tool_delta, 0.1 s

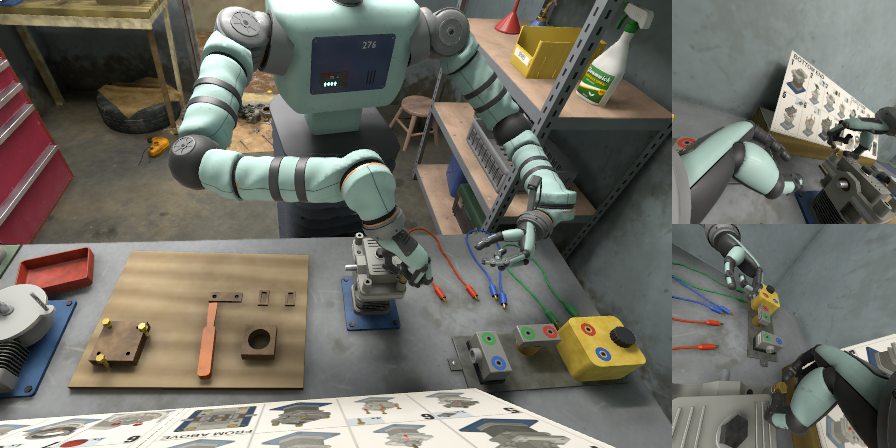R 147 517 371, -1 100 0, 82 1 -58, 9, tips 15 24 91, 14 54 92, 5 37 54. L 314 521 440, -96 26 -8, -9 0 100, 12, tips 13 -22 104, 13 -56 105, 5 -37 62. Base. Camera 678, 4 72 69, 100 -6 0

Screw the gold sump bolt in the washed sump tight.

R500501499499501442499t500501500i500499500m500499507 L500500500500500500501t500500500i500500500m500500500
